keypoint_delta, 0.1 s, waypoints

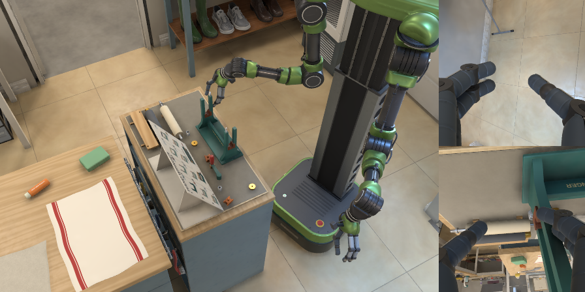R -74 1565 1526, -44 85 -27, 49 -2 -87, 67, tips 0 -38 146, 12 36 147, -12 55 147. L 417 1512 674, -17 72 -67, -38 58 72, 38, tips 0 28 146, 12 -27 147, -12 -27 147. Base. Camera 2571, -2 79 62, 100 2 0

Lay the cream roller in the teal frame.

R498499504506499491489501514t500500500i500500500m500455491 L499499500501501501501501501t500500500i500499500m500499500 B501492496
